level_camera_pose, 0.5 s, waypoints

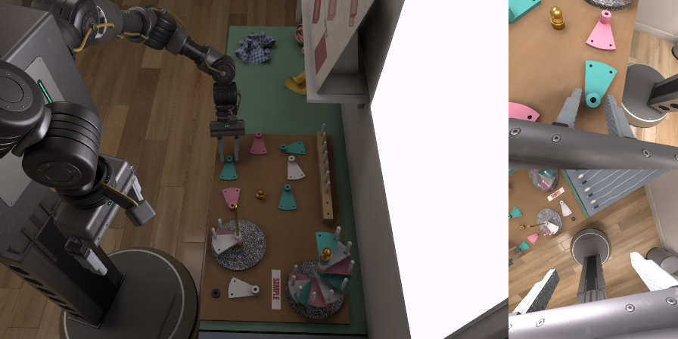R -209 565 279, 0 100 0, -29 0 -96, 110. L -90 1106 814, 4 74 -67, -100 0 -7, 36. Base. Camera 1140, -1 82 57, 100 1 0
R448641320500600500471500404110 L478776454504574433400500493036 B500500500

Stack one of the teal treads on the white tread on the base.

L478776454504574433400500494000
